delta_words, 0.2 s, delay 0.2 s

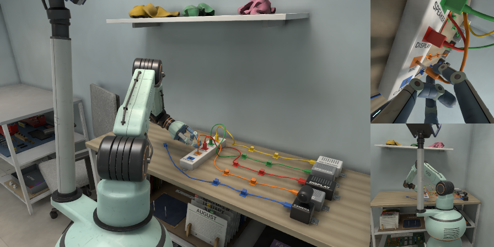R 34 543 1084, 75 43 -50, 33 -90 -28, 20, tips 0 29 103, 12 2 150, -12 3 151. Base. Camera 622, -1 37 93, 100 3 0

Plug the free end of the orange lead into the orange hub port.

R down 5 tipaway 0 close 15t500500500i483497493m517498493 B500500500
